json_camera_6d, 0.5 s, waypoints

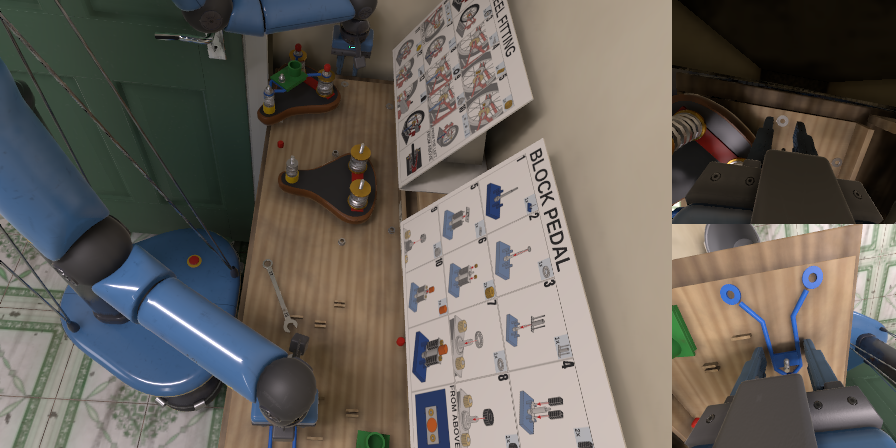R -87 322 771, -11 52 85, -99 -6 -9, 55. L 29 -403 1191, -10 33 94, 99 9 7, 30. Base. Camera 865, 11 -52 -85
{"right": {"position": [-0.087, 0.322, 0.771], "rotation": [-0.005, 0.855, -0.519, -0.994, -0.063, -0.093], "gripper": 0.055}, "left": {"position": [0.029, -0.403, 1.191], "rotation": [0.056, -0.940, 0.336, 0.994, 0.086, 0.073], "gripper": 0.030}, "base": [0.000, 0.000, 0.000]}

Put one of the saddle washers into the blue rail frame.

{"right": {"position": [-0.088, 0.328, 0.779], "rotation": [-0.002, 0.854, -0.520, -0.994, -0.059, -0.094], "gripper": 0.036}, "left": {"position": [0.029, -0.403, 1.191], "rotation": [0.057, -0.940, 0.336, 0.994, 0.086, 0.074], "gripper": 0.030}, "base": [0.000, 0.000, 0.000]}
